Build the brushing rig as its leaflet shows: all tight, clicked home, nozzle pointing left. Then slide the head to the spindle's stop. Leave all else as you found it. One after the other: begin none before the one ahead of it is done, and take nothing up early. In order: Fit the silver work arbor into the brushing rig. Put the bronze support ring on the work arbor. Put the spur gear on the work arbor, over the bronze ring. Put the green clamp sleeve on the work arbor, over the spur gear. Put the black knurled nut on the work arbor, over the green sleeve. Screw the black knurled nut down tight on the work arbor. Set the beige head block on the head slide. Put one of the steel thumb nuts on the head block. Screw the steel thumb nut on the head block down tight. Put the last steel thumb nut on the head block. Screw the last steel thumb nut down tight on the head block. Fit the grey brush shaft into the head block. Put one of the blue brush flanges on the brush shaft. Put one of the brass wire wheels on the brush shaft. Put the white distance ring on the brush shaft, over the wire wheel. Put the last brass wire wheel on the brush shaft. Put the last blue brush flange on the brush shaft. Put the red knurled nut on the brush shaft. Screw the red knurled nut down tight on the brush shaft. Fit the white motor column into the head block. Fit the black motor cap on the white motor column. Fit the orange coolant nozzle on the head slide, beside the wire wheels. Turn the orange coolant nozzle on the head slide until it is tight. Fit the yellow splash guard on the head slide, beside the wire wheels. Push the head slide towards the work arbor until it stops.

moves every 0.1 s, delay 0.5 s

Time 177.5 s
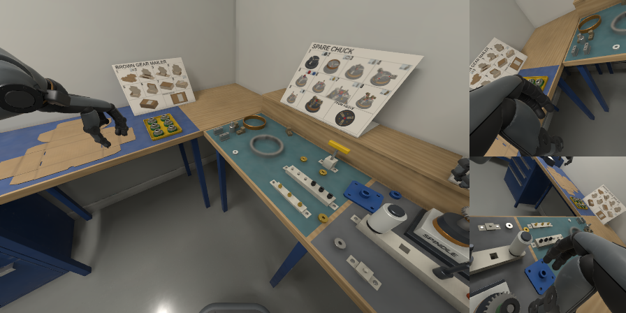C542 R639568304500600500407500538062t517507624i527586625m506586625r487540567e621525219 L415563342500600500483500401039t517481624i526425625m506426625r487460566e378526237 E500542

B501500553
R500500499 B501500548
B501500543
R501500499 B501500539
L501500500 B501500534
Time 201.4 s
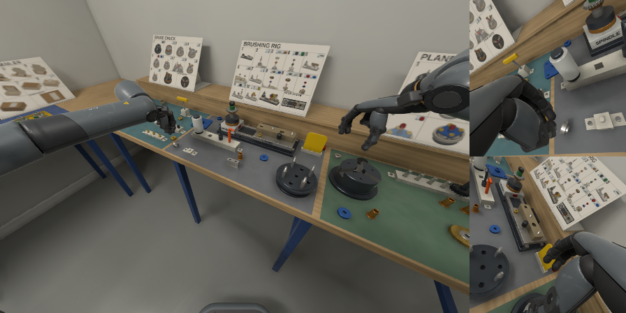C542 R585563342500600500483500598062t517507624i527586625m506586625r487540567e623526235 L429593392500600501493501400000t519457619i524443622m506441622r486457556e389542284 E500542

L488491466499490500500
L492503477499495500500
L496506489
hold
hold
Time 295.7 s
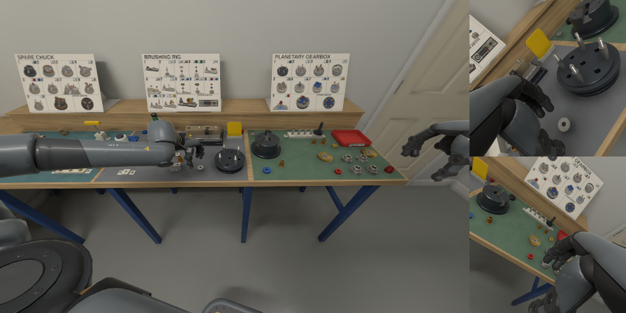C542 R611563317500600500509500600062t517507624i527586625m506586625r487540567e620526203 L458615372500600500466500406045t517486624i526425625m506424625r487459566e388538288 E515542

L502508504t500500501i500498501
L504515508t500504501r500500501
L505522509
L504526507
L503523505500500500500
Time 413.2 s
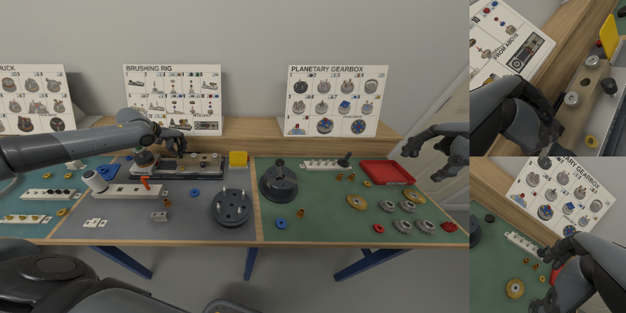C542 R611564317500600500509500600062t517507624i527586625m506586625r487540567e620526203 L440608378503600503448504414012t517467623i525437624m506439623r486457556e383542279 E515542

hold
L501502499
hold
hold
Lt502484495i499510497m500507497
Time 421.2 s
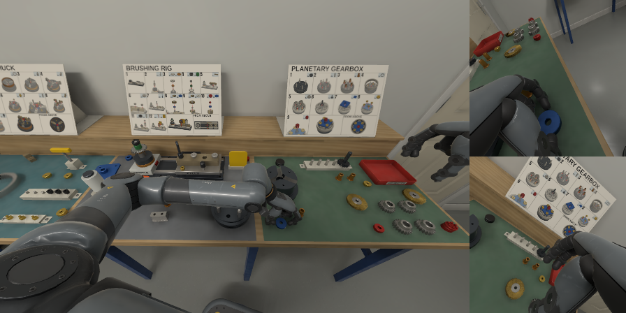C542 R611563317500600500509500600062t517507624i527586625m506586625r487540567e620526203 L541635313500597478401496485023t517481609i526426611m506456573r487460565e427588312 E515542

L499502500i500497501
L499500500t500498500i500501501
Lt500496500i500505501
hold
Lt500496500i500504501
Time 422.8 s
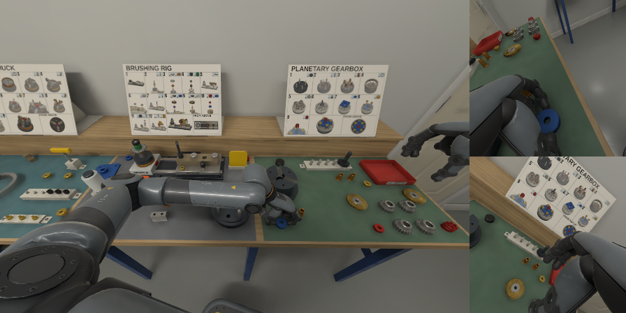C542 R611563317500600500509500600062t517507624i527586625m506586625r487540567e620526203 L541636313500597478401496485020t517479607i526429608m506456574r487460567e427588312 E515542

L500484500m500500497r500500497
L500480500m500500497
L500477500m500500497r500499498
L500477499
L500486499m500499498r500499499
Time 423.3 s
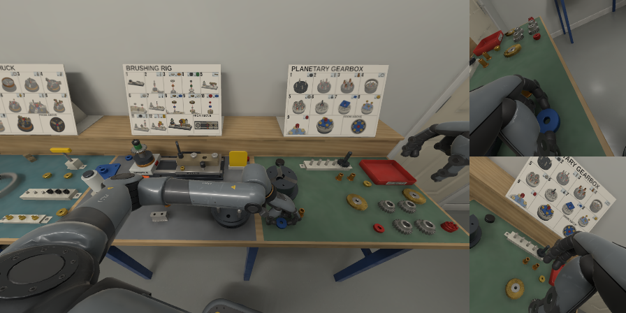C542 R611563317500600500509500600062t517507624i527586625m506586625r487540567e620526203 L540635313500597478401496485019t517478607i526430609m506456569r487460562e427588312 E515542

L500495500
Lr500499499
hold
L499498500
L497486502
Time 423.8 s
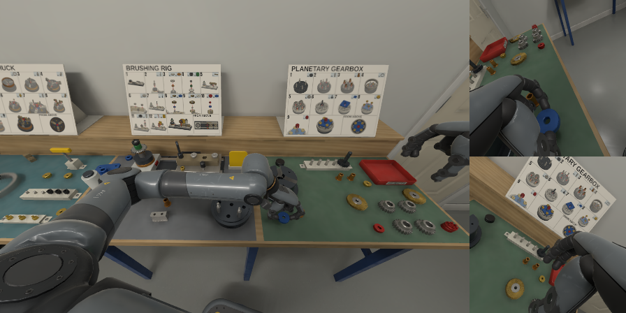C542 R611563317500600500509500600062t517507624i527586625m506586625r487540567e620526203 L541625313500597478401496485019t517478607i526430609m506456565r487459558e427584314 E515542

L493474505500499500500
L481469512500497500500
L468471520500495501500
L460477526500494501500t501495499r500499499
L456484529500493500500t501494499i499507498
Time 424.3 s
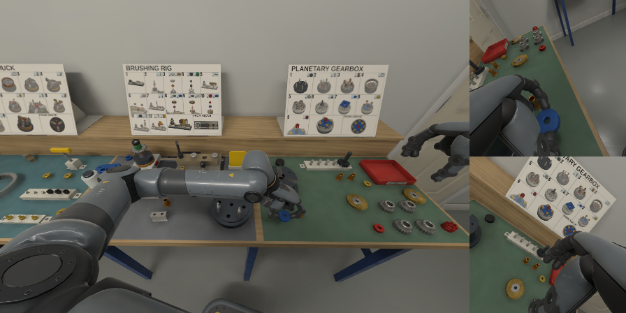C542 R611563317500600500509500600062t517507624i527586625m506586625r487540567e620526203 L540623313500597478401496485019t517478607i526430609m506455564r487458557e427583314 E515542

L455488529499493500500t501493498i499508497
L455488529499494501500t501491498i499509497e466477482
L455487530500494501500t501490497i499510496
L455488530500493501500t502489497i499511496
L455488530500493501500
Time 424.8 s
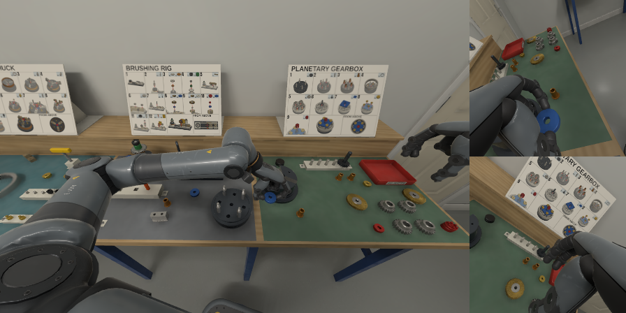C542 R611563317500600500509500600062t517507624i527586625m506586625r487540567e620526203 L526608323501598478403496477019t517478607i526430609m506455564r486457556e416575313 E515542

L455488530500493501500t502488497i499512496
L455488529500494501500
L455488529500494500500
L456488529500493500500
L456488530500493501500
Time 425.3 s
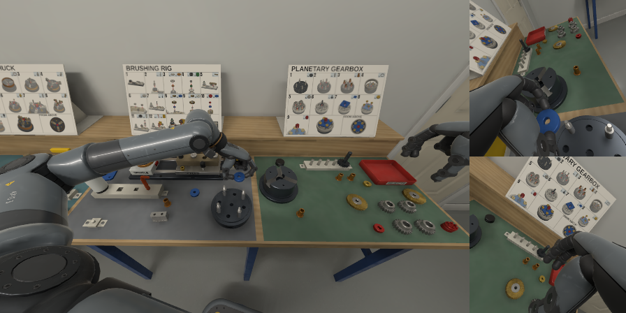C542 R611564317500600500509500600062t517507624i527586625m506586625r487540567e620526203 L504603337504598478406496466019t516478607i526430609m506455564r486457556e398564302 E515542

L455487530500493501500
L455487530500493501500e496488493
L455488529500494501500e498489496
L456488529500494501500
L455490530500492500500t503487496i499511495
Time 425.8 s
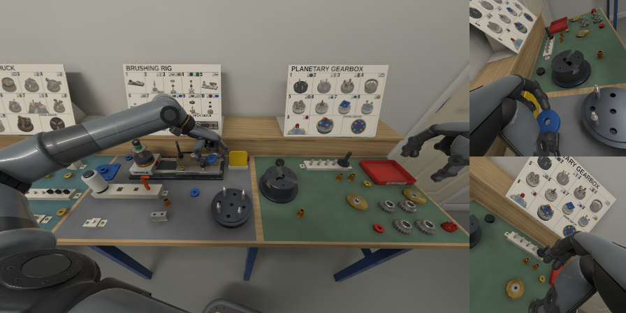C542 R611564317500600500509500600062t517507624i527586625m506586625r487540567e620526203 L480596353506598479411496454019t516478608i526430609m506455564r486457556e389555293 E515542

L458493529500492500500
L467502522500495501500
L479510514500498501500
L491510506
L497504501
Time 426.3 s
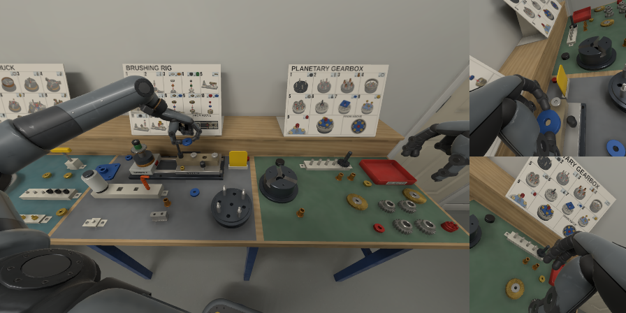C542 R611563317500600500509500600062t517507624i527586625m506586625r487540567e620526203 L453589370508598480418495442019t516478608i526431609m506455564r486457556e387549289 E515542

hold
hold
hold
hold
L501505500499500504500
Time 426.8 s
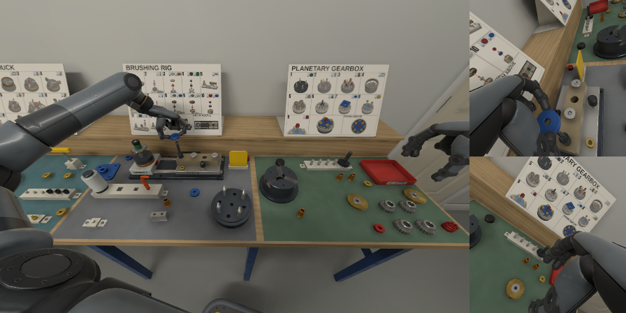C542 R611563317500600500509500600062t517507624i527586625m506586625r487540567e620526203 L440591379509598480422495437019t516478608i526430609m506455564r486457556e388551291 E515542

L502510500498500507500
L502510500499500505500
L501508501
L499507500
L499507500
hold
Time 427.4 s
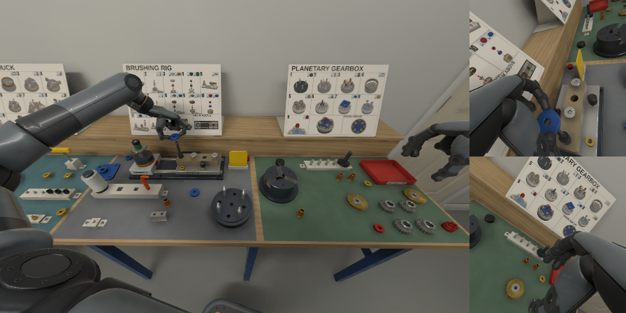C542 R611563317500600500509500600062t517507624i527586625m506586625r487540567e620526203 L440592379507598480423493437019t517478608i526430609m506455564r486457556e388551291 E515542

hold
hold
L500509499
L500518499
L500523500
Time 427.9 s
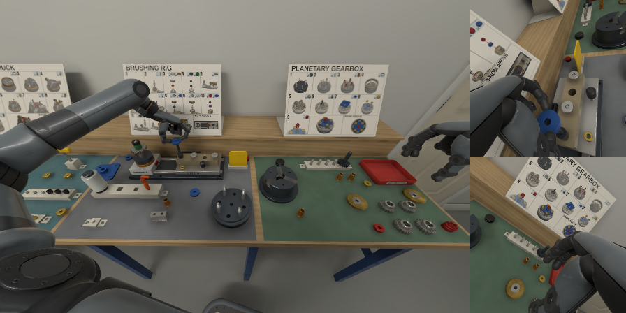C542 R611563317500600500509500600062t517507624i527586625m506586625r487540567e620526203 L440596379503598479423489437019t517478608i526430609m506455564r486457556e389553292 E515542

L500521501
L500520500
L500517500
L500513500
L500509500
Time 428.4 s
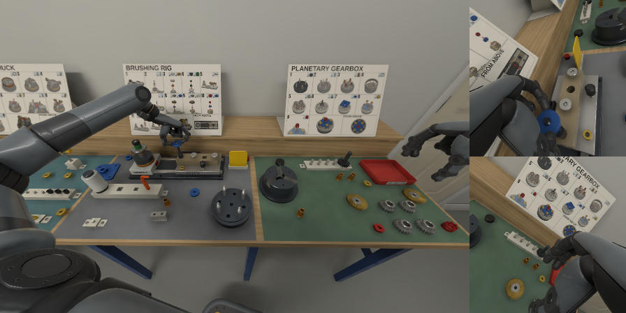C542 R611563317500600500509500600062t517507624i527586625m506586625r487540567e620526203 L440600379503598479423488437019t517478608i526430609m506455564r486457556e388554292 E515542

L500504500
hold
L500501500
Lt504487496
R501501501500501500500t500497500i500503500m500504500 Lt503490497i499509496
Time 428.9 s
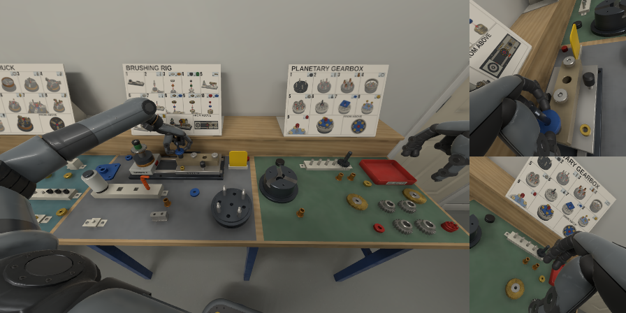C542 R611563317500600500509500600062t517507624i527586625m506586625r487540567e620526203 L440610379503598479423489437019t517478608i526430609m506455564r486457556e389558292 E515542

R509508503500506500500t500491500i501509500m500509500 Lt501497499i500503499
R519516506500512500500t500490500i501510500m500510500 L500500500t499500500i500499500
R529525509500518500500m500507499 Lt499501500
R535531511500522500500 L501498501t499503500i500498500
R539534512500525500500t500499500 L500487501t499504500i500497500
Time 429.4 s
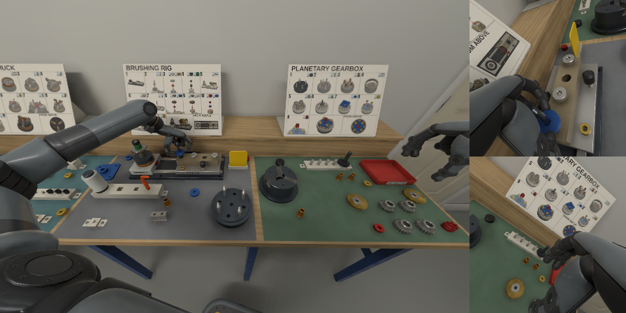C542 R611563317500600500509500600062t517507624i527586625m506586625r487540567e620526203 L440611379503598479423489437019t517478608i526430609m506455564r486457556e389558292 E515542

R540535513500526499500 L500473500t500506500i501494500m500500502r500501502e500487501
R541535512500526499500 L500460499i501494500m500501505r500501505
R540535512501526499500 L501453497500499500500m500502507r500501505
R540535512501526499500 L504455488503492501500m500501507r500501505
R540535512500526499500 L507460477507484503500m500500506r500501505
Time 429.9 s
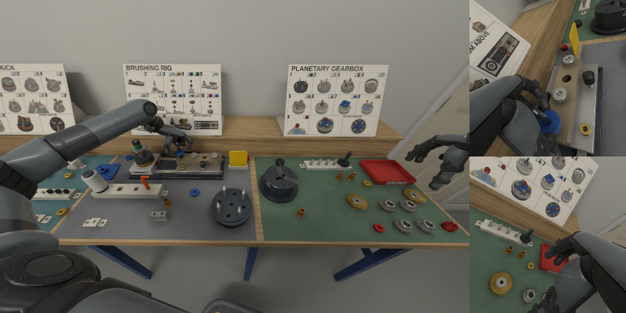C542 R625575321499600500537500593083t517497624i528596625m506597624r487540567e622527206 L440611379503598479423488437022t517480608i526429609m506455564r486457556e389558292 E515542

R540533512500525499500 L510469466510479504500r500501505
R539533511500525499500e503518534 L512475462511477504500
R538533511501525499500e501519535 L512482466509480503500m500500501
R537531512501524498500e498520535 L510488474506485502500e517450463
R530527510500519499500 L505495487503491500500
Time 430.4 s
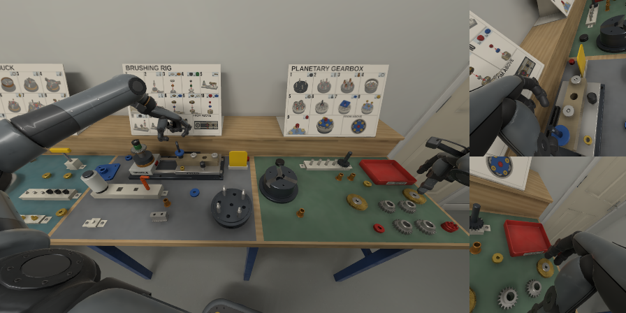C542 R644592327499600500573501568084t517497624i528597625m506597624r487540567e626533218 L441591377503598481426489433029t517485608i527422609m506457571r487458561e387549289 E515542

R521517509500513499500 L501499497
R510508504500508499500
R503503501
hold
hold
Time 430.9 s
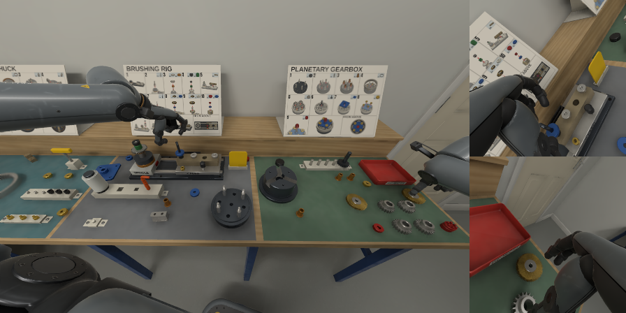C542 R666611334499600500597501525084t517497624i528597625m506597624r487540567e627544237 L447578360499600500457499410030t517485608i527422609m506456575r487459566e388515265 E515542

R507506504
R513513509
R517519511
R517520511 L500500500
R513521508
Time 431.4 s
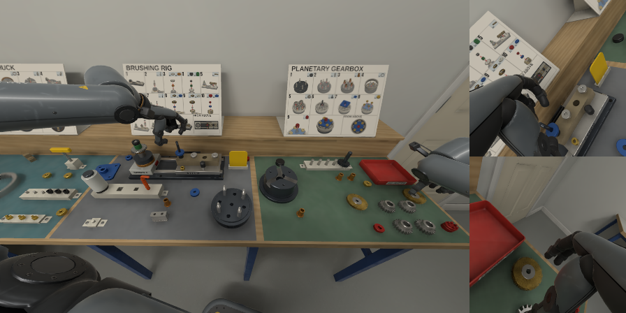C542 R671615336500600500599500516084t517497624i528597625m506597624r487540567e626548244 L447578360500600500458500409030t517485608i527422609m506456575r487459566e390513263 E515542

R507521504
R503517501
R501511500
R500509500
R500509500
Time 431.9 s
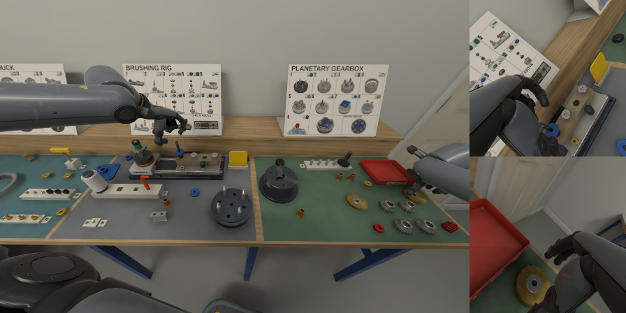C542 R677622340499600500599501516084t517497624i528597625m506597624r487540567e624553250 L447578360500600500458500409030t517485608i527422609m506456575r487459566e390513262 E515542

R500506500
hold
Rm500500501
hold
hold
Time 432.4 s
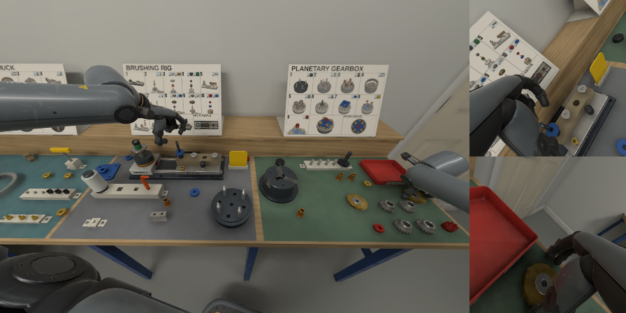C542 R679630341500600500599500516083t517497624i528597625m506597624r487540567e622558254 L447578360500600500458500409030t517485608i527422609m506456575r487459566e390513262 E515542

R500503500
R500501500t500502500i500499500m500496501
Rt500504500i500497500m500494501
Rt500504500
Rt500504500i500497500m500495500
Rt500504500i500497500m500495500
Rt500504500i500497500m500495500
Rt500504500i500497500m500495500
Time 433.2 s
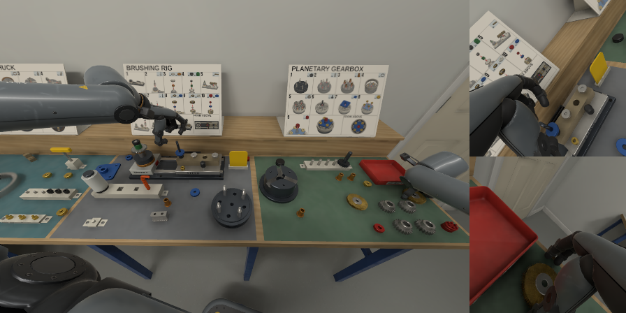C542 R680630341501600500599499516083t517497624i528596625m506596624r487540567e622559254 L447578360500600500458500409030t517485608i527422609m506456575r487459566e390513262 E515542

Rt500504500i500497500m500495500
Rt500504500i500497500m500495500
Rt500499500i500497500m500495501
Ri500502500m500495500
Rt500504500i500499500m500498500
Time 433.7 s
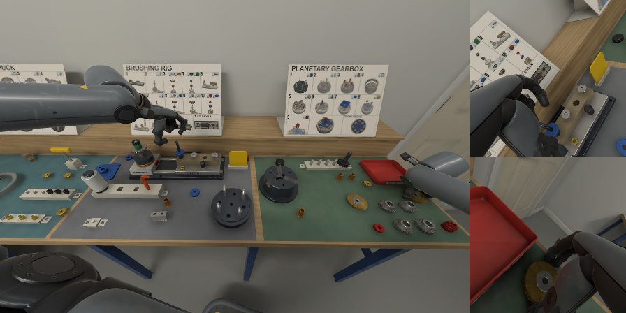C542 R680630341501600500599499516073t517503624i528591625m506592624r487540567e622559254 L447578360500600500458500409030t517485608i527422609m506456575r487459566e390513262 E515542

Rt500513500i500496500m500495500r500500498
Rt501520499i499491500m500492499r500500497
Rt501520499i499491500m500490499
Rt501520499i499490500m500488499r500500497
R499501500i499489500m500488499r500500497
R499496500r500500497
R499491500r500500497
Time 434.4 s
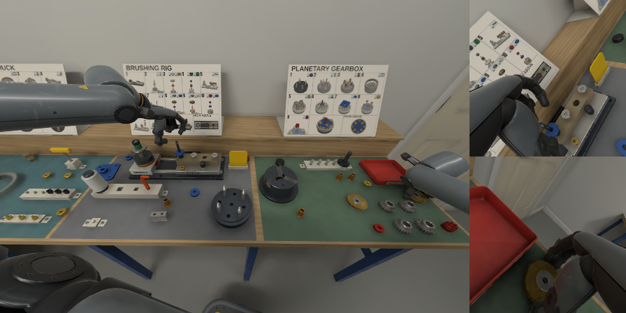C542 R680630341500600500599500516067t517505624i527589625m506588624r487540566e622559254 L447578360500600500458500409030t517485608i527422609m506456575r487459566e390513262 E515542

R500483501
R500478500i499490500r500501497
R499476500e502486497
R500477500
R500485500r500501499
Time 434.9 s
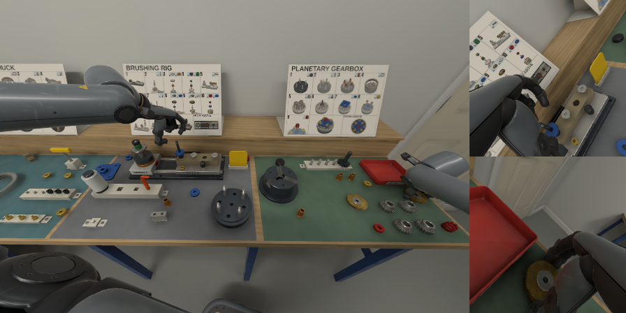C542 R679630341500600500599500516065t516507624i527588625m506588624r487540561e622558254 L447578360500600500458500409030t517485608i527422609m506456575r487459566e390513262 E515542

hold
hold
hold
R493489501t502521499r500501499
R484479503500497500500
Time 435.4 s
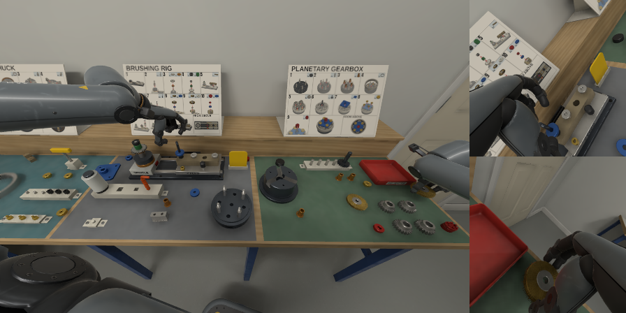C542 R679621341500600500599500516065t516507624i527588625m506587625r487541558e623553252 L447578360500600500458500409030t517485608i527422609m506456575r487459566e390513262 E515542

R471476506500487500500
R460479508500476500500
R453482509500472500500
R450484510500473500500
R449485511500474501500e502489489
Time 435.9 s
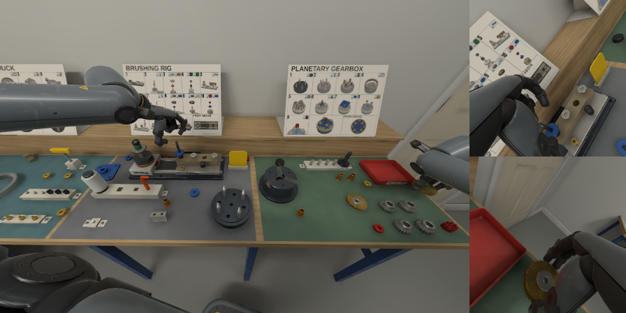C542 R678617341500600500599500516065t516507624i527588625m506587625r487542557e623552251 L447578360500600500458500409030t517485608i527422609m506456575r487459566e389513262 E515542

R449485511499474501500e500487493
R449485511500474501500
R449486511500474501500
R449484511500474501500
R449485510500475501500
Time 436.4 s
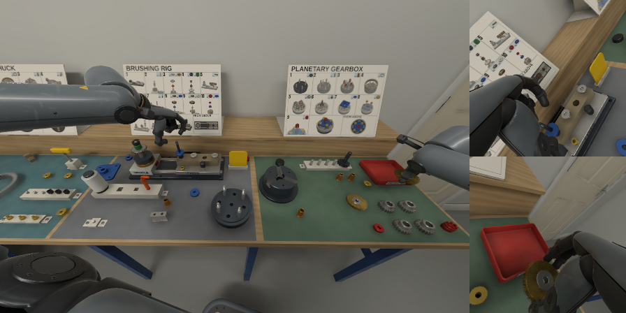C542 R654605346501600500583499556065t517507624i527588625m506587625r486543556e626545242 L447578360500600500458500409030t517485608i527422609m506456575r487459566e389513263 E515542

R449485511500475501500
R449485511500474501500
R449484511500474500500
R449485510500474500500e495494516
R449485510500474501500
